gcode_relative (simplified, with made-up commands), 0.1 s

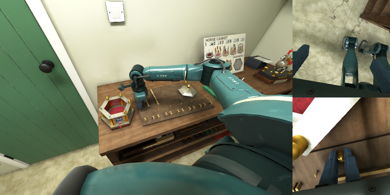R 484 -212 25, 0 0 -100, 97 -23 0, 12. L 304 263 233, 1 0 -100, 0 -100 0, 110. Base. Head -29 43. Camera 101 -41 481, 63 -36 -69, -49 -87 0

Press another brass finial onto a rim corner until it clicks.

T1 G91 G1 X-0.4 Y1.3 Z11.0 A0.0 B0.0 C0.0 S0.3
